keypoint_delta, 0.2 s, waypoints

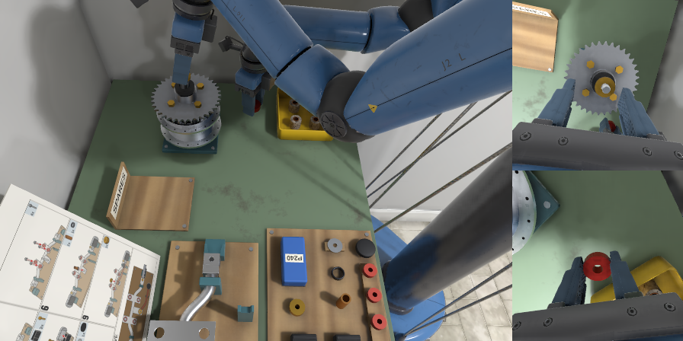R 17 629 624, 0 100 0, 49 0 87, 35. L -126 457 554, -25 97 1, 1 0 100, 60. Base. Camera 676, 3 83 56, 100 -4 0

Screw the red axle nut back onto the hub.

R497451497505501507493500496 L514494460502501500501500500 B500500500
